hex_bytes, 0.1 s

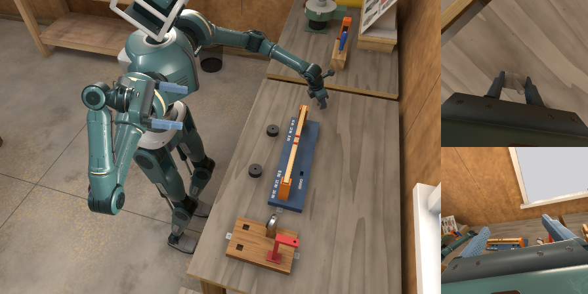R -123 576 643, 98 19 -3, -5 11 -99, 110. L 442 1080 1207, 38 92 10, 25 0 -97, 40. Base. Camera 1128, -3 75 66, 100 4 0

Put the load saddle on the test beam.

8008008008008008000008128B674C79A7FA8F8BA6800800800
